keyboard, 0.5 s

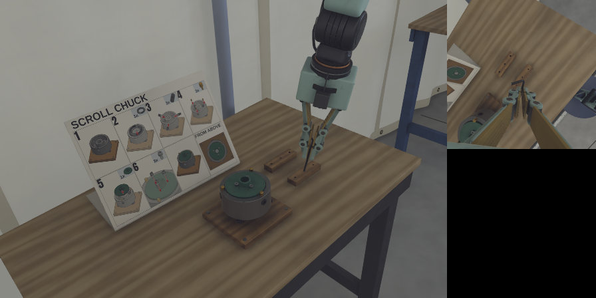R 177 617 891, -13 98 11, 93 16 -33, 4. Camera 1597, -5 56 83, 100 8 0

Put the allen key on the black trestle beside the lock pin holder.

> d39 f22 w36 k18 q2 j5 x4
